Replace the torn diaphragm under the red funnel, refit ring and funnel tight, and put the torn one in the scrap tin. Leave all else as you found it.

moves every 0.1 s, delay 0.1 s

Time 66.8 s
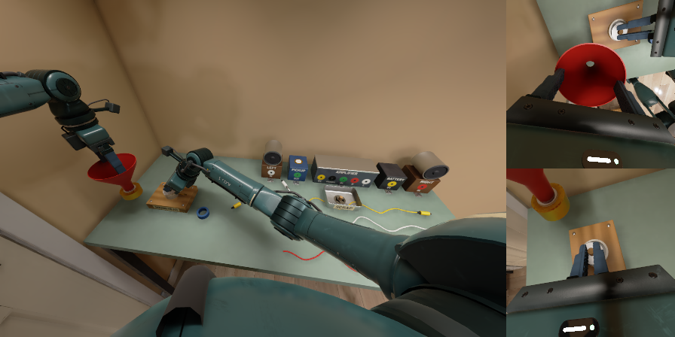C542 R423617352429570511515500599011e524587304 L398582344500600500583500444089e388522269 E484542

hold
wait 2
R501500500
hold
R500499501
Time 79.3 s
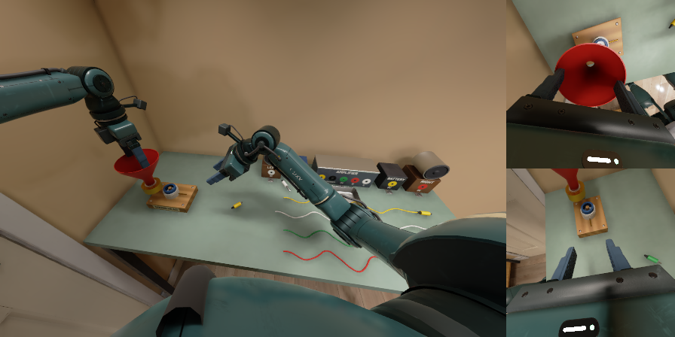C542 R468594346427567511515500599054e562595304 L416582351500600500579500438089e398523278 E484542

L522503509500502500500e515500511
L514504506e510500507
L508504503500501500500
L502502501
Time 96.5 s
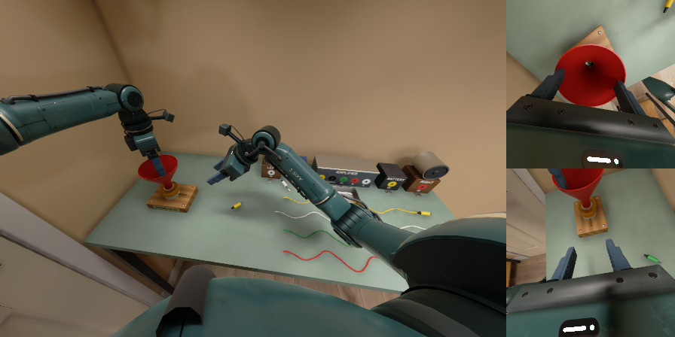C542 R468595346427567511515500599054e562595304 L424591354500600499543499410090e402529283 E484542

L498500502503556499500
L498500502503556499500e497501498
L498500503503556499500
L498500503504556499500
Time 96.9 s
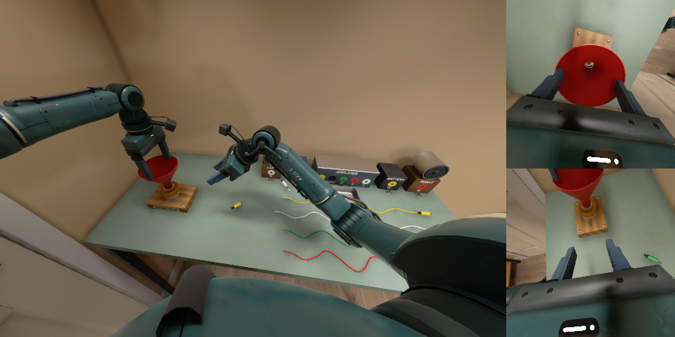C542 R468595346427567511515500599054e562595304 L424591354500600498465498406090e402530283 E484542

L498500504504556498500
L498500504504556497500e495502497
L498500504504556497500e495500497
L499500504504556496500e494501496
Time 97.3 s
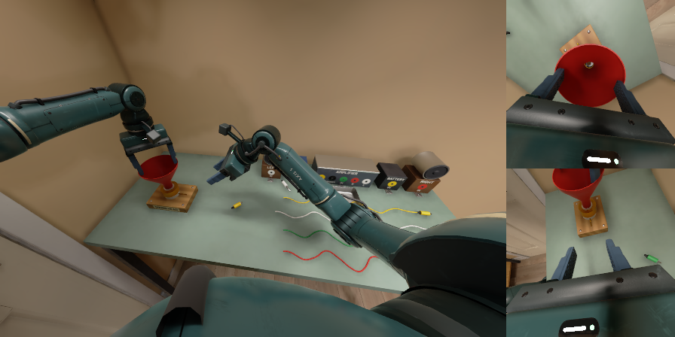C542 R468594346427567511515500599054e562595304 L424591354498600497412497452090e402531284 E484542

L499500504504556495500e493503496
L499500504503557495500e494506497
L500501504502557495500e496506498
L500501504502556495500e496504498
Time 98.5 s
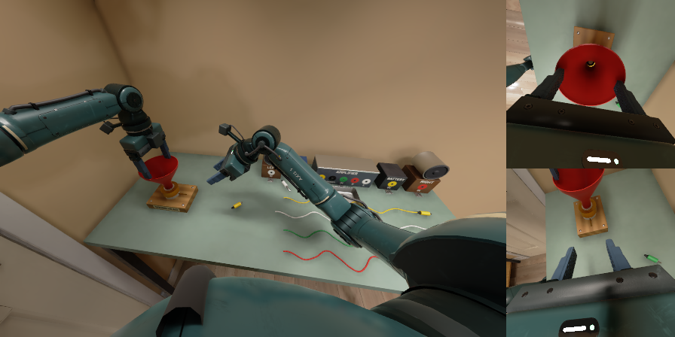C542 R468594346427567511515500599054e562595304 L423591354500600500535500594091e400534283 E484542

L500501502500518499500
L500501502500517499500
L500501502500517499500
L500501502501517499500e500498500
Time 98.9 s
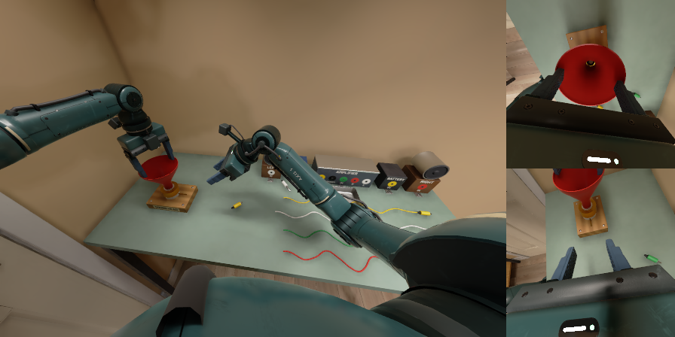C542 R468594346427567511515500599054e562595304 L423591354500600500558500581091e401535283 E484542

L500501501501517499500
L500501501501517499500
L500501501501517499500
L500501501501516499500
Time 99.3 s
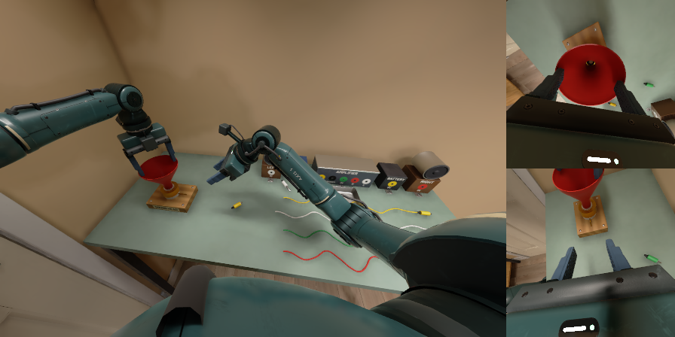C542 R468594346427567511515500599054e562595304 L423591354500600500574501567091e401534283 E484542

L500501501501516499500
L500501501501517499500
L500501501501517499500
L500502501501516499500
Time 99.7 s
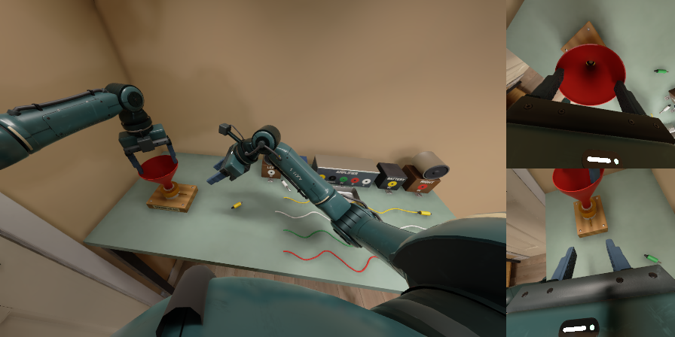C542 R468594346427567511515500599054e562595304 L423591354499600499588501547091e401535283 E484542

L499502501501516498500
L499502501501517498500e498500499
L499502501501517498500
L499502501501515498500
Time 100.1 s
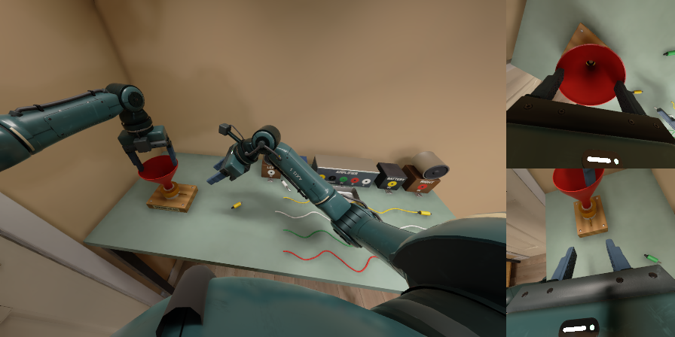C542 R468595346427567511515500599054e562595304 L423592354499600499597501524091e401535283 E484542

L499502501501510498500
hold
hold
hold
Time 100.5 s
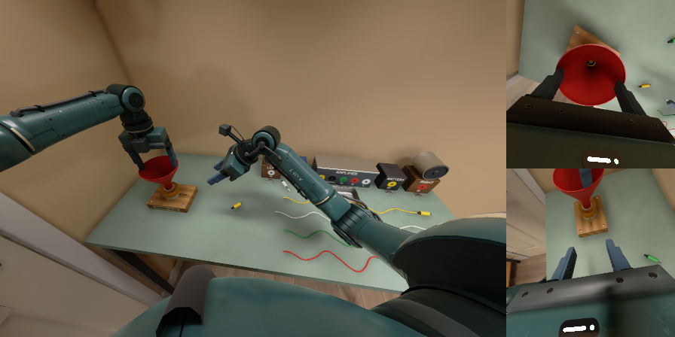C542 R468595346427567511515500599054e562595304 L423592354499600499599501512091e401535283 E484542

hold
hold
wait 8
L500501500500500500500
hold
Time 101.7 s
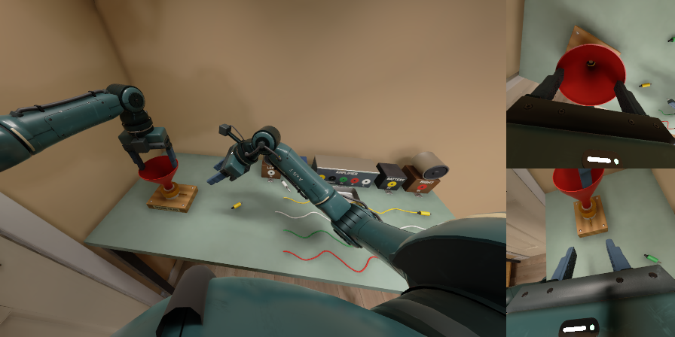C542 R468595346427567511515500599054e562595304 L423592354499600499599501511091e401535283 E484542

hold
hold
L499501501501502499511
L499502501501503498500
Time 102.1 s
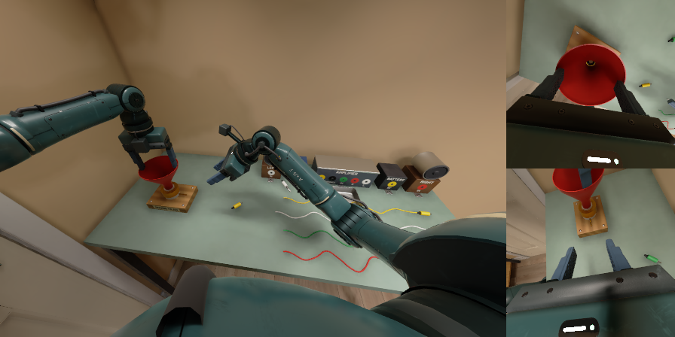C542 R468595346427567511515500599054e562595304 L424592354499600499599501511091e401535283 E484542

L500500500500500500500
hold
hold
hold
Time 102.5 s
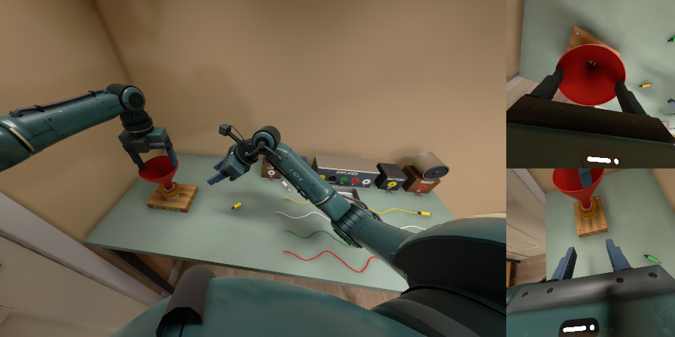C542 R468595346427567511515500599054e562595304 L424592354499600499599501510092e401535283 E484542

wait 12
L500500500500503500500
L500500500500506500500
L500500500500509500500
L500500500500500500500
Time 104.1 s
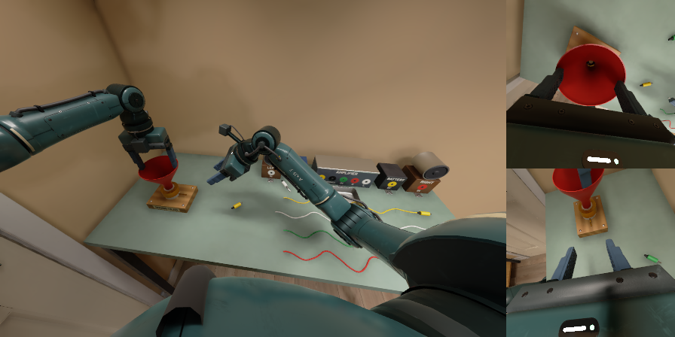C542 R468595346427567511515500599054e562595304 L424592354499600499600501507092e401535283 E484542

hold
hold
hold
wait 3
L500500500500500500490
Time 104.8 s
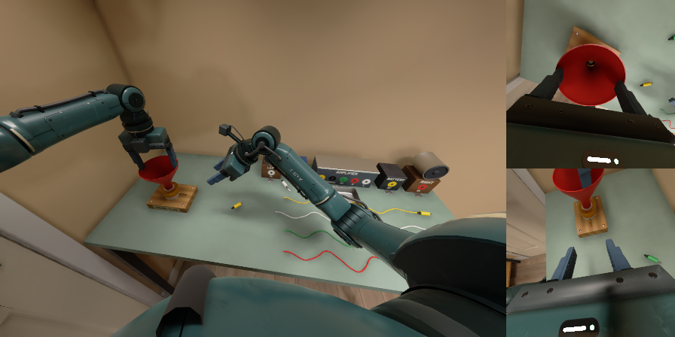C542 R468595346427567511515500599054e563595304 L424592354499600499600501509092e401535283 E484542

L500500500500500500490
L500500500500499500490
hold
L500500500500500500500
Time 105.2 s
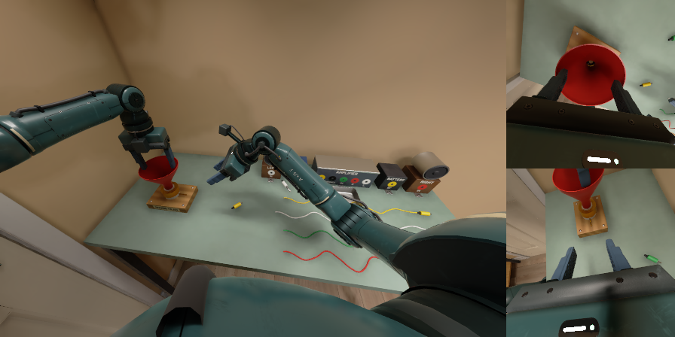C542 R468595346427567511515500599054e563595304 L424592354499600499600501510077e401535283 E484542

hold
hold
L500497500
L500493500
L500487500
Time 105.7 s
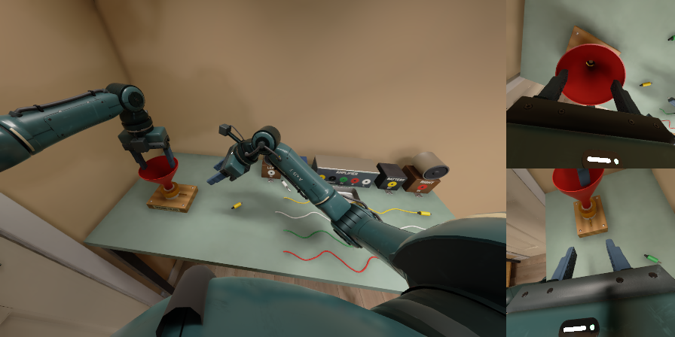C542 R468595346427567511515500599054e563595304 L424590354499600499600501509077e401535283 E484542

L500483499500499500500
L501478496500495500500
L501474493500492500500
L501472489500488500500
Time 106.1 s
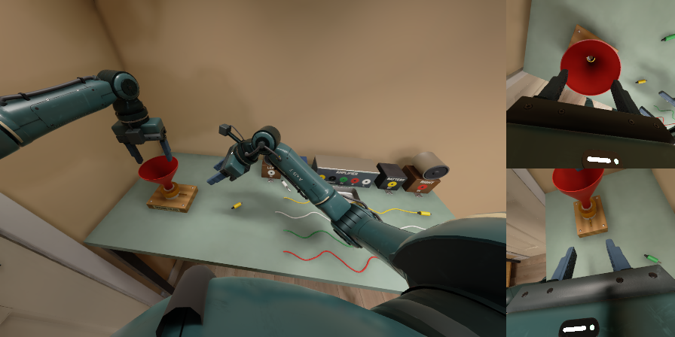C542 R468595346427567511515500599054e563595304 L424581353499600500599501516077e400531282 E484542

L502471486500485500500e492483492
L502474486499484500500e493483491
L502478488499485500500
L501485491499489500500
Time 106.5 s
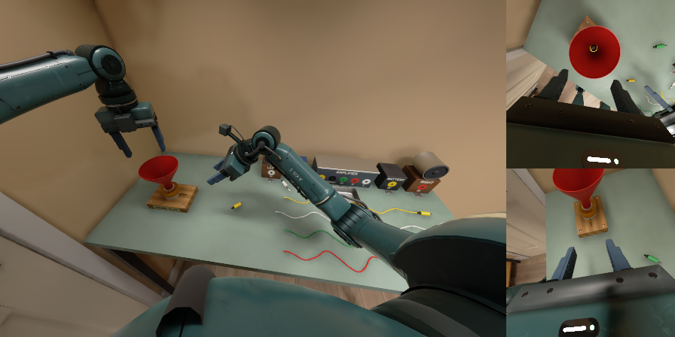C542 R468595346427567511515500599054e562595304 L425571347499600499593501537077e397525278 E484542

L501491494500494500500
L501496497
hold
hold
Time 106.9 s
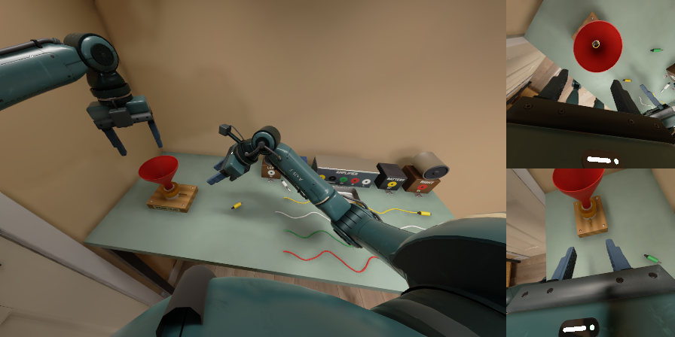C542 R468595346427567511515500599054e563595304 L425568345499600499591501542077e396523277 E484542

hold
hold
hold
hold
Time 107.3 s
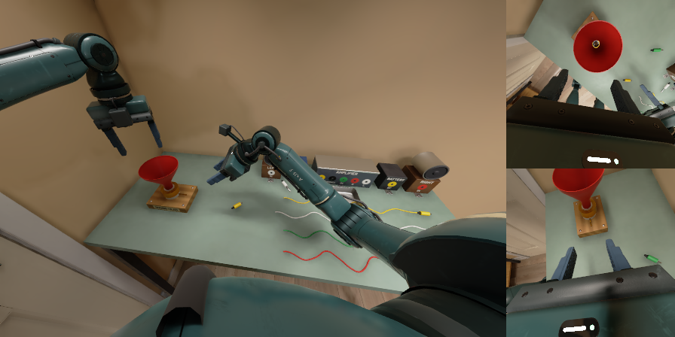C542 R468595346427567511515500599054e563595304 L425568345499600499591501542077e396523277 E484542

hold
hold
hold
hold
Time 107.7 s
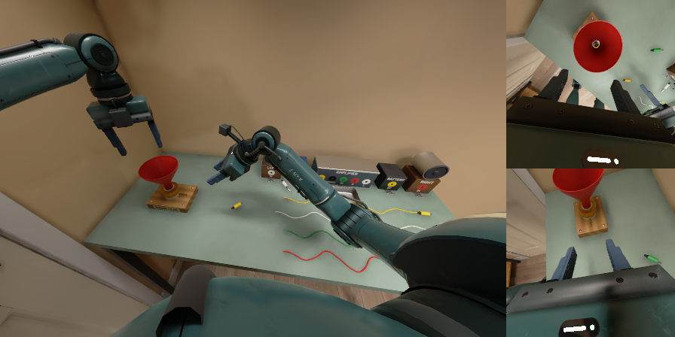C542 R468595346427567511515500599054e563595304 L425568345499600499591501542077e396523277 E484542

done
